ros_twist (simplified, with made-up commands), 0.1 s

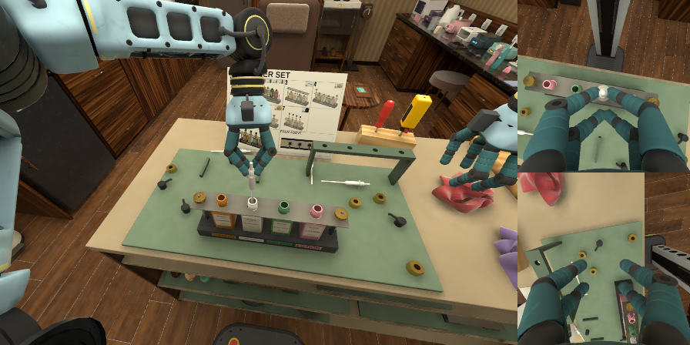R 442 -351 257, 0 0 -100, -99 17 0, 43, tips 19 -30 131, 19 29 131, -19 30 131, -19 -30 131. L 406 61 254, -45 -8 -89, -16 99 -1, 7, tips 19 10 130, 19 -12 130, -19 -4 131, -19 6 130. Base. Camera 132 9 546, 66 9 -74, 13 -99 0

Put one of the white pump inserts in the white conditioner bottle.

right_twist: {linear: {x: 0.000, y: 0.000, z: 0.000}, angular: {x: 0.00, y: 0.00, z: 0.00}}
right_gripper: {position: 0.044}
right_thumb: {thumb_x: 0.000, thumb_y: 0.000, thumb_z: 0.000}
right_index: {index_x: 0.000, index_y: 0.000, index_z: 0.000}
right_middle: {middle_x: 0.000, middle_y: 0.000, middle_z: 0.000}
right_ring: {ring_x: 0.000, ring_y: 0.000, ring_z: 0.000}
left_twist: {linear: {x: 0.001, y: 0.002, z: -0.099}, angular: {x: 0.00, y: 0.00, z: 0.00}}
left_gripper: {position: 0.000}
left_thumb: {thumb_x: 0.000, thumb_y: 0.000, thumb_z: 0.000}
left_index: {index_x: 0.000, index_y: 0.000, index_z: 0.000}
left_middle: {middle_x: 0.000, middle_y: 0.000, middle_z: 0.000}
left_ring: {ring_x: 0.000, ring_y: 0.000, ring_z: 0.000}
cmd_vel: {linear: {x: 0.000, y: 0.000}, angular: {z: 0.00}}
